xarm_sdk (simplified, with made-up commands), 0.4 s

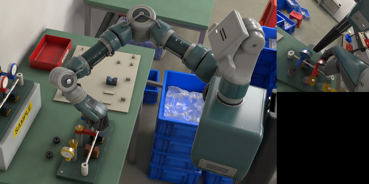R 449 -42 134, 1 -1 -100, -99 -11 -1, 10, tips 15 35 124, 24 60 125, 7 60 125, -10 40 63, -21 39 56. Base. Camera 115 884 1183, 16 -73 -67, -95 -29 10
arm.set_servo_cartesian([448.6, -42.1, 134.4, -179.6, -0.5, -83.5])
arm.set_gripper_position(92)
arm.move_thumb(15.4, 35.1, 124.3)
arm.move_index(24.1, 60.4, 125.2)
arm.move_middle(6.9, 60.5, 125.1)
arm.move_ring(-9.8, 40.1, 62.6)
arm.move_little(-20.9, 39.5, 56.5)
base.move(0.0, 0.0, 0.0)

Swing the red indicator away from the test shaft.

arm.set_servo_cartesian([448.8, -41.7, 143.0, -177.6, -0.5, -84.0])
arm.set_gripper_position(0)
arm.move_thumb(16.3, 48.1, 119.8)
arm.move_index(23.0, 54.2, 123.3)
arm.move_middle(5.8, 53.5, 122.3)
arm.move_ring(-9.8, 40.2, 58.6)
arm.move_little(-20.9, 39.9, 53.7)
base.move(0.2, 0.0, 0.0)
